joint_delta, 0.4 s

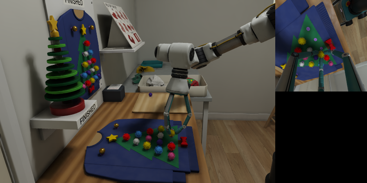R joints 58 28 -64 106 -119 90 128, 468 40 887, 13 22 -97, -50 86 13, 22, tips 0 -17 200, 14 9 199, -15 9 200. Torso joints 386. Base. Camera 466 717 1281, 17 -93 -32, -98 -16 -6

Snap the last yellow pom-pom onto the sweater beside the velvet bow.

R484503492494485482493485t500505498i493496498m509495497 B500500500
